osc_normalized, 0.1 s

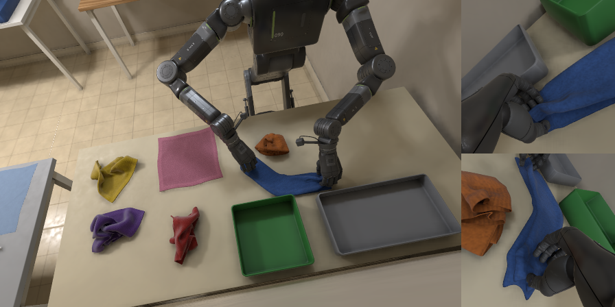R 463 -260 19, 0 -1 -100, 79 61 -1, 29, tips 15 26 124, 21 71 125, 4 68 125, -13 69 121, -28 71 110. L 593 21 19, 0 0 -100, -100 -1 0, 29, tips 15 -25 124, 21 -71 126, 4 -68 125, -13 -69 122, -28 -71 109. Base. Camera 920 -311 910, -50 -1 -87, 15 98 -10

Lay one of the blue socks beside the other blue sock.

[-0.012, -0.007, 0.000, 0.000, 0.000, 0.000, 0.19, 0.000, -0.019, -0.001, 0.005, 0.029, -0.006, 0.000, 0.026, 0.000, 0.000, 0.024, 0.000, -0.001, 0.020, 0.000, 0.000, 0.000, 0.000, 0.000, 0.000, 0.000, 0.21, 0.000, 0.024, 0.000, 0.000, -0.023, -0.007, 0.000, -0.017, -0.001, 0.000, -0.019, 0.000, 0.000, -0.025, 0.000, 0.000, 0.000, 0.000]
